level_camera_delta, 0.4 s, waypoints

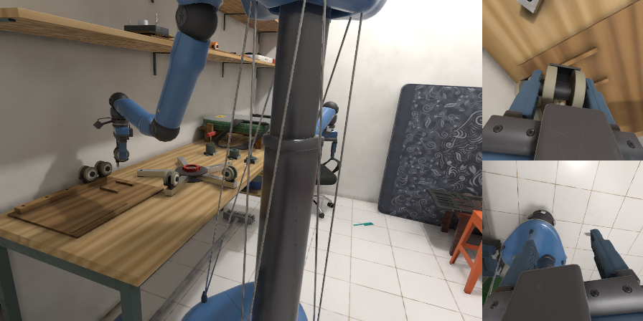R 427 355 1364, 0 100 0, 100 0 -3, 76. L -492 349 1174, -2 100 -2, 50 -1 -87, 57. Base. Camera 483, 1 29 96, 100 -5 0

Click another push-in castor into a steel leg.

R500500501500499500500 L556524593501541498490 B500500500
